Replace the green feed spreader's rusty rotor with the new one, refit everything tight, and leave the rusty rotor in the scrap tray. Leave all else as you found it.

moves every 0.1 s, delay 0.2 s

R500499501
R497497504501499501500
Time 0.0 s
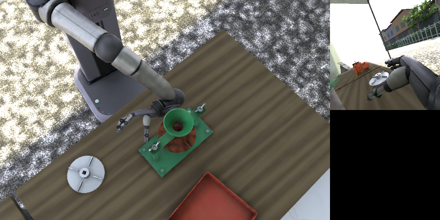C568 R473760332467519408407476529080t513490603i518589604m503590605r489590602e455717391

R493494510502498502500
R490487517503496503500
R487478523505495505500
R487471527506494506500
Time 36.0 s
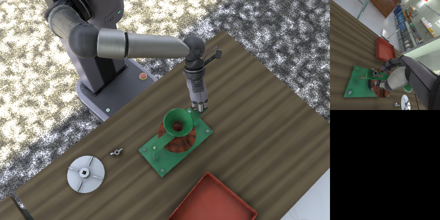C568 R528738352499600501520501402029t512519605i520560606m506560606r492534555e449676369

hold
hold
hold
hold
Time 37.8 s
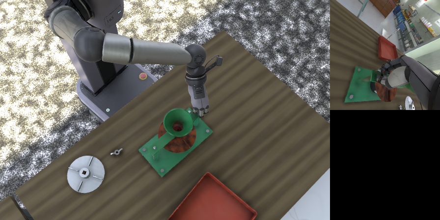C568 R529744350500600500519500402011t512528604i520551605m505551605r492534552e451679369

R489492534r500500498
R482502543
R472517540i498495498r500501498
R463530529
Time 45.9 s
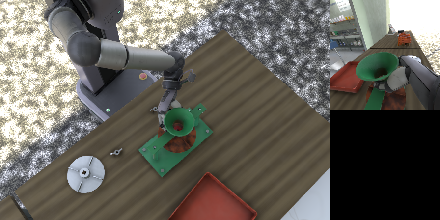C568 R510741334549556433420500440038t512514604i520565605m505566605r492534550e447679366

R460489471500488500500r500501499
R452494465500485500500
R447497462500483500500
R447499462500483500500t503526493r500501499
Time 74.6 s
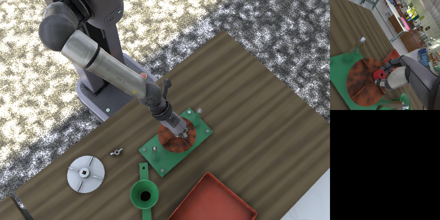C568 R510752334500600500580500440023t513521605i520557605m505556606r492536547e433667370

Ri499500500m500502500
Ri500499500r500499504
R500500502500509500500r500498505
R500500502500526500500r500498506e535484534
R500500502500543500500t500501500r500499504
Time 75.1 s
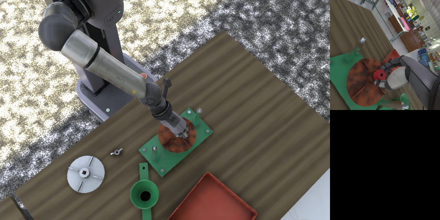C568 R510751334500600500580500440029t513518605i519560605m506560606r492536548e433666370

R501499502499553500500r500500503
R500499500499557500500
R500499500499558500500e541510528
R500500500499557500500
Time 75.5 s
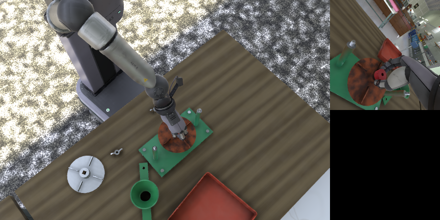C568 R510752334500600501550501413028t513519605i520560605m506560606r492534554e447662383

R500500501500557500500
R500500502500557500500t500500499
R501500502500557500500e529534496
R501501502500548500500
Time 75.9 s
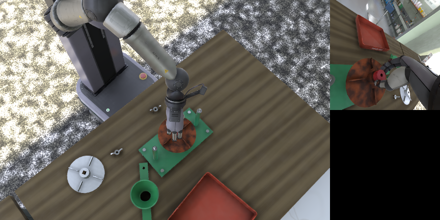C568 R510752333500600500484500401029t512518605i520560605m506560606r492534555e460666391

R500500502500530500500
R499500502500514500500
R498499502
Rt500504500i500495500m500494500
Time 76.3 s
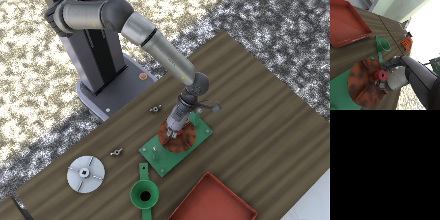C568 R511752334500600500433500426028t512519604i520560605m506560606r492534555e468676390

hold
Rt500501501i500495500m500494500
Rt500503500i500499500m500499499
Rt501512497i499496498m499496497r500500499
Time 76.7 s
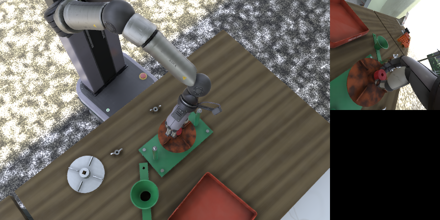C568 R510752334500600500430500428023t512520604i520556606m506556606r492534555e469677390

Rt502519494i499492497m499493496r500500497
R500499500500491501500t502520493i499491497m500492496
R500498500500474500500t503519494i499490497m500491497
R500498500499457500500r500500498
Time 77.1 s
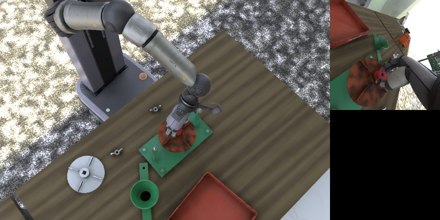C568 R510752334500600500431500428020t512522604i520555605m505555605r492534553e469677390

R500497500499447500500r500500498e473468504
R500497500500443500500r500500498
R500498500500442500500
R500497501500442500500t501520494r500500498
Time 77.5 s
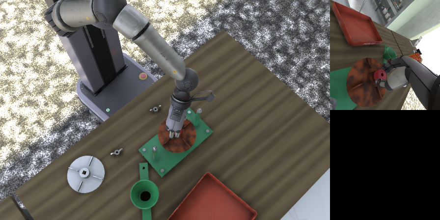C568 R510752334500600500472499404020t513522604i520555605m505553605r492534551e464670392

R500497501500442500500
R500497501500442500500e451495461
R500498502501443500500r500501499
R500497502500451499500
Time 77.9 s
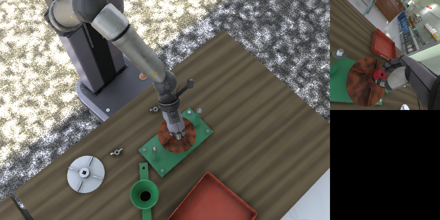C568 R510752334499600500539500408020t513522604i520555605m505553605r492534549e452662388

R500497501500469499500
Rr500501499
hold
R500497502
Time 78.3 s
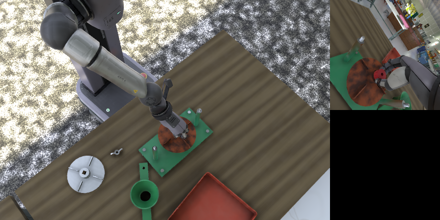C568 R510752333500600500578500437019t513522604i520555605m505554605r492535548e434666371

hold
Rt500515496i498492498m500494498
Rt500506498i499497499m500497499
Rt500499500i500501500m500501500
Rt500498500i501502500m500502500
Rt500497500i501503500m500503500
hold
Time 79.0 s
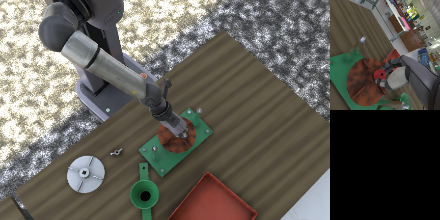C568 R510752334500600500580500440022t513521604i520557605m505555605r492536547e433667369

Ri500501500
Rm500502500r500499502
R500500501500502500500i499500500r500499504
R500500502500518500500r500499504
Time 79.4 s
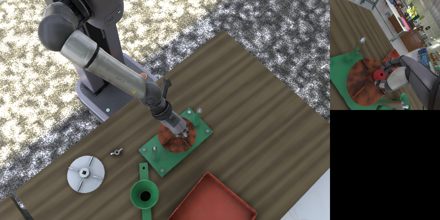C568 R510751334500600500580500440027t513518604i521559605m505558606r492536547e433667369

R500500502500538500500r500499505
R501499502499554500500r500499504e560485557
R501499501499563500500r500500503
R500499499498566500500
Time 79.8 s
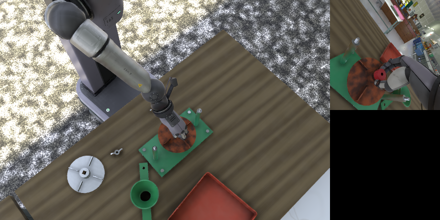C568 R510752334499600501562501422028t513518604i520559605m505559606r492534553e440663376

R499501500499567500500
R500501502499551500500r500500501
R501500504500530500500t500501500
hold
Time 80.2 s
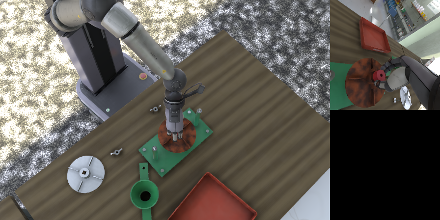C568 R510752333500600500490500401029t512517604i520559605m505559606r492534555e458665391

R500499501500503500500t500502500i500499500m500498500
Rt500505500i500495500m500494500e498500497
hold
Rt500504500i500498500m500495500
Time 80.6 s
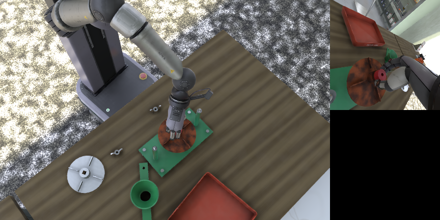C568 R510752334500600500473500404027t513519604i520559605m505558606r492534555e462668392

Rt500505499i500498499m500497498
Rt501513497i499495498m500494497r500500498
R500500501500499500500t502520494i499491498m500491496
R500499501500484500500i499491498m500490496r500500497
R500498500500463500500t502519494i499490498m499489496
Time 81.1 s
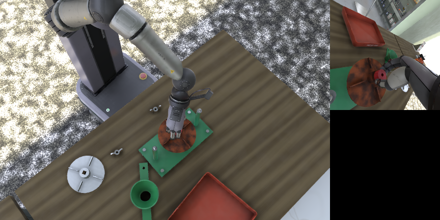C568 R510752334500600500473500404021t513522604i520556605m505556605r492534554e462668391

R499498500500445500500r500500498e466480487
R499498501500436500500r500500498
R499498502500434500500r500500498
R500499502501435500500
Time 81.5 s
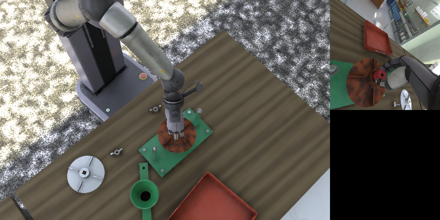C568 R510752334500600500516500401020t513522604i521555605m504554605r492534552e457664390

R500499501500448499500t501519494i498491497r500500498
R499498500500468499500
R499498501
Ri498490497r500501498
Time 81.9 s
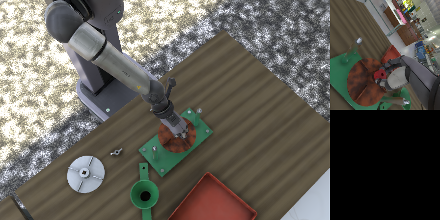C568 R510752334500600500576501435020t513523604i521556605m504555605r492534549e438664374

hold
hold
R500492501
R498485502500501500500r499501499
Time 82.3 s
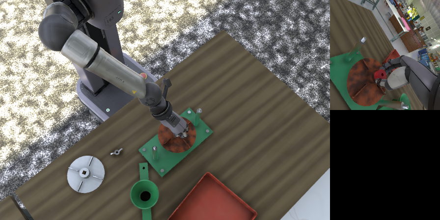C568 R510751334500600500580500441020t513523604i520556605m504555605r492535548e433667370

R488478507500505500500e485486510
R475476514500510500500e482476522
R461481522499515500500e483466538
R453489527499517500500e490463550
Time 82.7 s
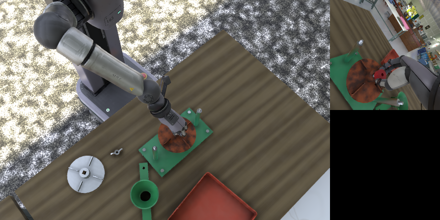C568 R508747335500600500579501438020t513523604i520556605m504555605r491536547e430665370

R456502525500518500500
R464513519500517500500e525477553
R471520515500516500500e536488547
R477528512501515501500e526498521
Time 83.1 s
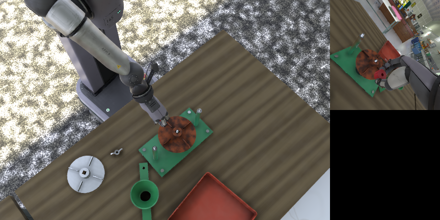C568 R494744343500600500565499424020t513523604i520556605m504555605r491536546e427653385

R482534511501515501500e506508484
R486540508501515500500e496516461
R489546505500516499500e499525451
R490553506499517499500e511533452
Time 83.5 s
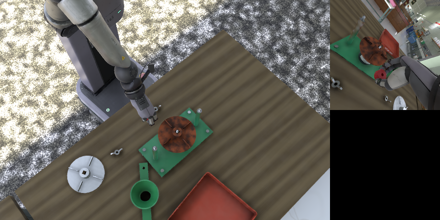C568 R486754347499600500551501414020t513523604i520556605m504555605r491536546e435651394

R492555506499516500500
R494551505500513500500
R496541503500508500500
R498530502
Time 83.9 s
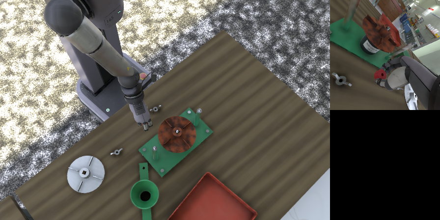C568 R482772348499600500533500406020t513523604i520556605m504555605r491536546e437661378

R499517502
hold
hold
R500500501
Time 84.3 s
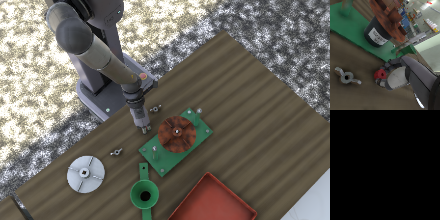C568 R481782348499600500529500404020t513523604i520556605m504555605r491536546e442670370

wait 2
R500500501500501500500t500512497i499494498m501494498
Rt500502500i500499500m500499500
Rt500499500i500501500m500501500
Rt500498500i500503500m499502500
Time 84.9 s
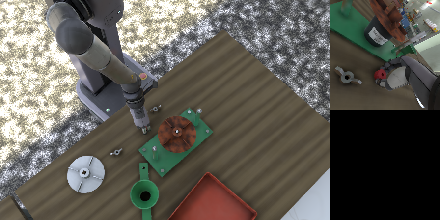C568 R481782349499600500528500404020t513522604i520556605m504555605r491536546e442671370

Rt500497500i500504500m500503500
Ri500503500
Rt500499500m500503500r500500501
Rm501502500r500499504
R501495501i499500500
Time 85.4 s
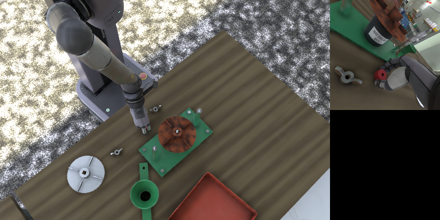C568 R481782349499600500528500404027t513519605i521560605m504558606r491536546e442671370

R501486501r500499504
R501475500500501497500t500494500i500506500m500506500r500499505
R503465499500504493500t500493500i500507500m500507500e479477513
R505460498499508488500r501499503e472478512
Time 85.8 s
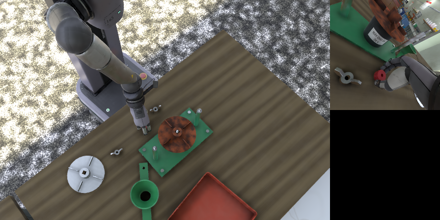C568 R481781348500600500528500404029t513518605i520560605m505560606r491535550e442670370

R507459496499511484500e469481509
R508461496499513482500e467486505
R509463495500513480500r500500501e464494497
R511466495500513480500e461504488
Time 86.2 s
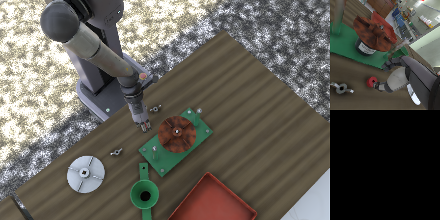C568 R483768348511599499520497402042t512512605i520567605m505567606r492534555e433662374

R514470493499513480500e462515479
R517475492499513481500e468524474
R521480490499513481500e477530471
R525485488499513480500e487534471
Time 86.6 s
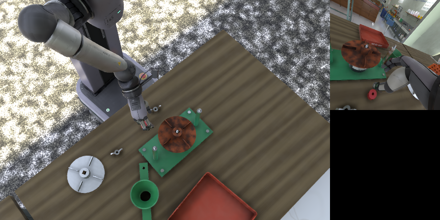C568 R487756345534594495504494400043t513512605i520567605m505567606r492534556e421662371

R528491486500513480500e498536472
R530496485500513480500e506538474
R532499484499514480500e513538476
R531504486499513481500e516540478
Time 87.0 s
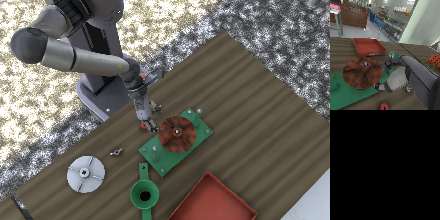C568 R496750341553584488487494401043t513512605i520567605m505567606r492534556e415673362

R526511489499510485500e513547479
R518519492500507489500e507550481
R509523495e501545485
R503520498e500532491
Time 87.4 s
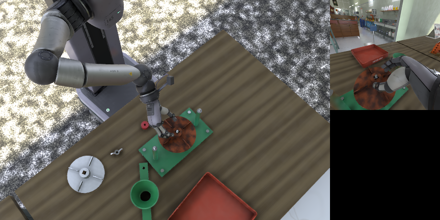C568 R507751336567571479471498404043t513512605i520567605m505567606r492534556e420687354

R501513501
hold
hold
R500499501
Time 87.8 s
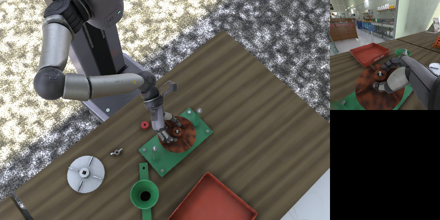C568 R509758334570567476468500405043t513512605i520567605m505567606r492534556e421699350

hold
Rt500503500i500497500m500497499
Rt500511500i500489500m500488499
Rt500512500i500488500m500488500
Rt500502500i500499500m500499500
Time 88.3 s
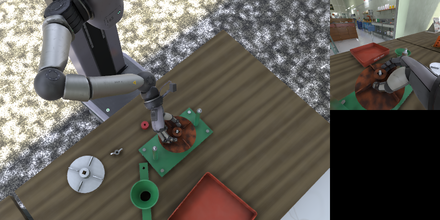C568 R509758334570567477468500405039t513513605i520565605m505565605r492534556e421699350

Rt501512497i499497499m500498498r500500498
Rt502522493i499492497m500493496
R500499501t502522493i499490497m500491496r500500497
R500493500t502524492i499486496m499487496
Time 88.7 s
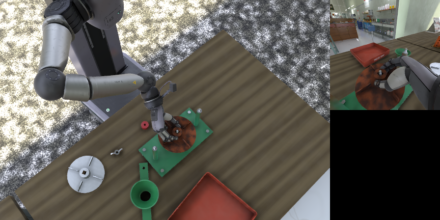C568 R509758334570567477468500405030t512518605i520561606m505561605r492534555e421699350

R500485500t503527491i498485496m499486496r500500498
R500476501t504530488i498484495m499485495r500500498
R499469502t506534486i498483495m500484494r500500498
R498464502r500500498
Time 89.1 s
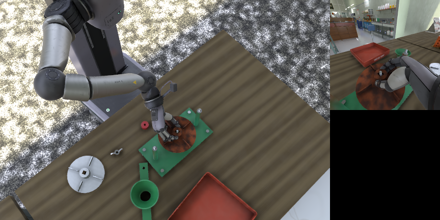C568 R510757334570568477468501405027t510519604i520559605m505559605r492534552e421699350

R499465502r500500498
R499473502r500500498
R499485502
hold
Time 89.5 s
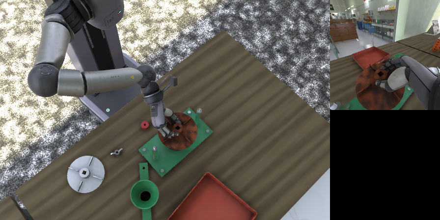C568 R510746334570567476468500405027t511519604i520559605m506559605r492534549e418695351

R501501500t506534486r500501499
hold
hold
R500500502 B503500500
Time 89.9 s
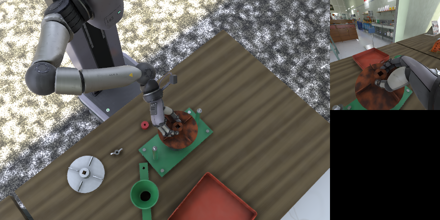C568 R509745334570567477468500405027t512519604i520559605m506559605r492534548e417693351

Rr500501499 B513498500
B528496500
B542494500
B547493500
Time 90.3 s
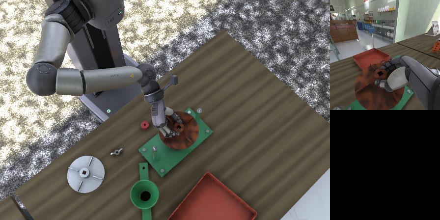C568 R511744332571567476468500405027t513519604i520559605m506558605r492535547e418694350

B543493500
B530495500
B514498500
hold
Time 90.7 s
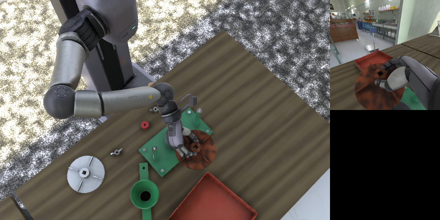C568 R523746317570568477468500405027t513519604i520559605m506558605r492536547e430694335

hold
hold
hold
hold
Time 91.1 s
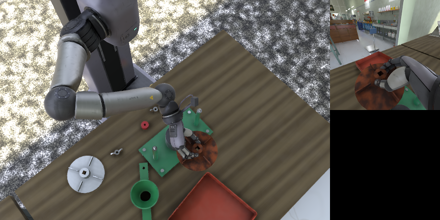C568 R524745316570567476468500405027t513519604i520559605m506558605r492536547e432694333

hold
hold
R502502493500499500500
R504507483500497500500
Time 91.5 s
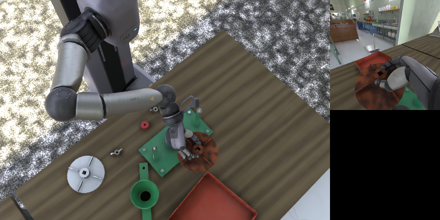C568 R525745315570567477468500405027t513519604i520559605m506558605r492536547e433694333

R507514469500495500500
R509519459500493500500
R511523451499492500500
R512524446499491500500
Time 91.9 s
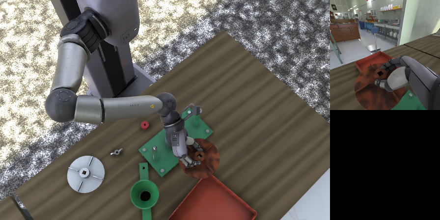C568 R527748309571567479472500404027t513519604i520559605m506558605r492536547e432695332

R512525444499490500500
R512525443500490500500
R511524446500491499500
R511521450500492499500
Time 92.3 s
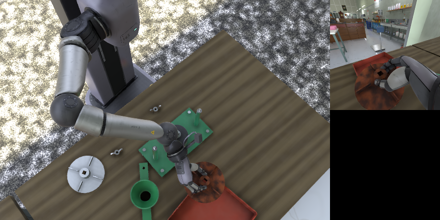C568 R531757290573567487482500402027t513519604i520559605m506558605r492536547e434700331

R509517460499493499500
R507512470499495500500
R504506483499497500500
hold
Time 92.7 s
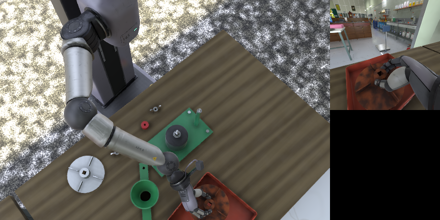C568 R535765274574567494492500400027t513519604i520559605m506558605r492536547e442706331

hold
hold
hold
hold
hold
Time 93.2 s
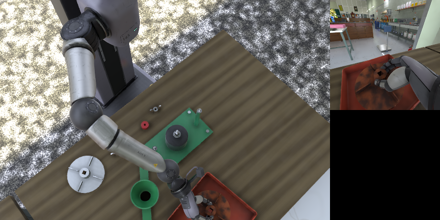C568 R536766271574567495493500400027t513519604i520559605m506558605r492536547e445707331

R500498502
hold
R500498502
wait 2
R500507502
R500516502
R500525502
R500528501
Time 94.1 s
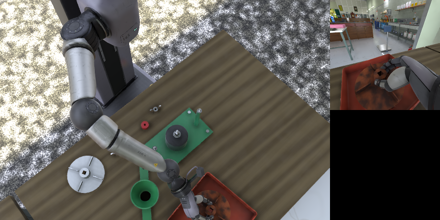C568 R536768271574567495493500400027t513519604i520559605m506558605r492536547e445708331

R500525501
R499519501e498523500
R499510502t503534486m499485494r499501500
R498504501
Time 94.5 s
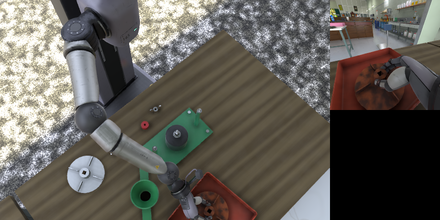C568 R536777271574567495494500400027t513519604i520559605m506558605r492536547e447714331

hold
hold
hold
hold
R500500501t503527491i499487497m499489496
